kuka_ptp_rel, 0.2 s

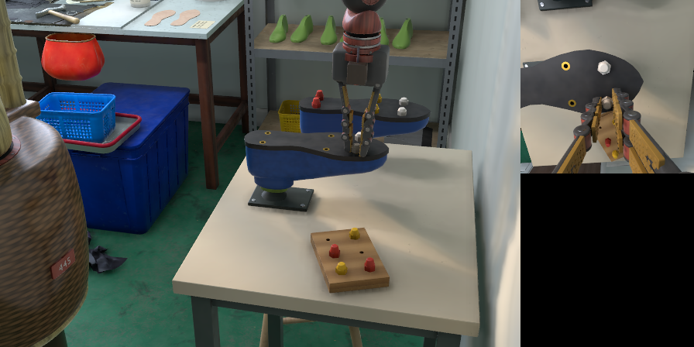R joints -32 35 20 75 0 50 115, 615 361 157, 0 0 -100, 99 12 0, 16. Torso joints 261. Camera 907 -718 697, -36 80 -48, 92 40 -3

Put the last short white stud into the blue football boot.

PTP_REL {A1 0.05, A2 -0.02, A3 0.12, A4 -0.15, A5 0.12, A6 0.10, A7 23.78}
GRIP(0.3)
